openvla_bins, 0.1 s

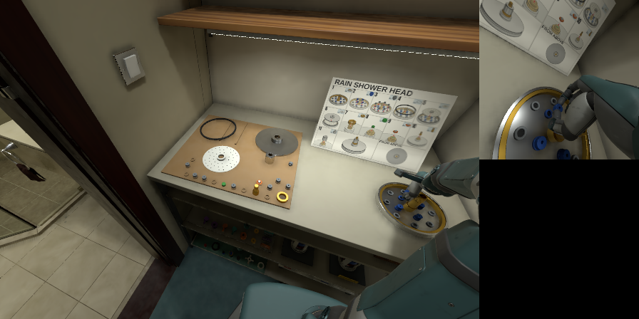R 581 121 648, 2 69 73, 74 -50 45, 4, tips 18 33 106, 19 60 108, 7 44 67. Base. Camera 581, 0 -70 -71

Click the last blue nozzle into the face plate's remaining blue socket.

128 131 131 128 128 128 3 128 128 128 128 128 128 128 128 128 128 128 128
